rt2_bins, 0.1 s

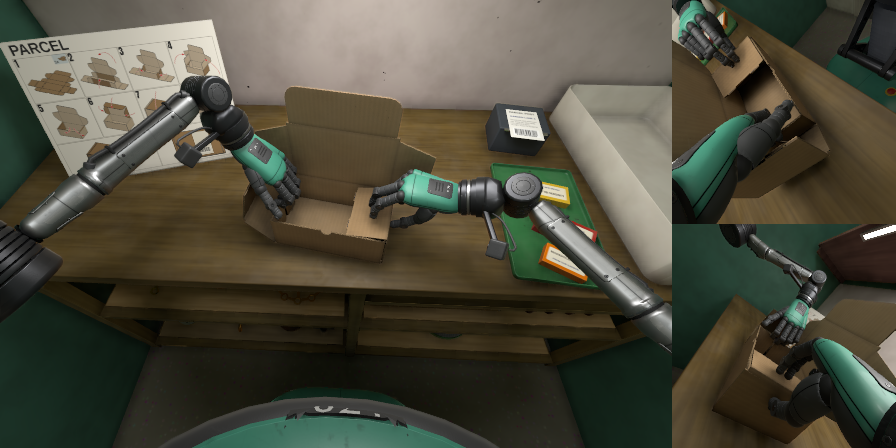R 453 -71 81, 13 53 -84, 18 82 54, 33, tips 15 23 124, 23 71 125, 7 71 125, -10 40 66, -21 39 59. L 497 181 72, 7 27 -96, 16 95 28, 0, tips 65 -96 79, 23 -80 105, 5 -84 111, -13 -78 106, -32 -69 91. Base. Head 3 50. Camera 105 4 540, 58 4 -81, 6 -100 0

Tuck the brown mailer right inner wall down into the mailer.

0 127 129 124 116 124 129 170 128 128 128 128 128 128 128 128 128 128 128 128 128 128 128 128 128 128 128 128 128 255 128 128 128 128 128 128 128 128 128 128 128 128 128 128 128 128 128 128 128 128
